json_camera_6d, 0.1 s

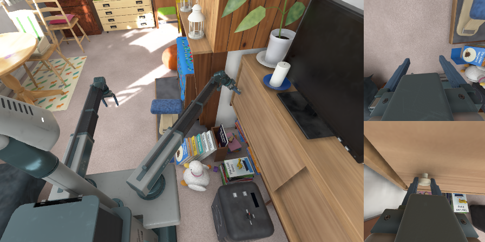R 441 -232 1330, 73 37 57, 11 77 -63, 32. L -576 -134 1398, 4 63 78, 99 -12 4, 80. Camera 1110, -4 -63 -78
{"right": {"position": [0.441, -0.232, 1.330], "rotation": [0.673, -0.526, -0.521, 0.108, 0.766, -0.634], "gripper": 0.032}, "left": {"position": [-0.576, -0.134, 1.398], "rotation": [-0.118, -0.769, 0.628, 0.992, -0.119, 0.041], "gripper": 0.080}}

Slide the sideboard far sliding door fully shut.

{"right": {"position": [0.438, -0.243, 1.340], "rotation": [0.677, -0.525, -0.516, 0.118, 0.769, -0.628], "gripper": 0.000}, "left": {"position": [-0.576, -0.134, 1.398], "rotation": [-0.118, -0.769, 0.628, 0.992, -0.119, 0.041], "gripper": 0.080}}
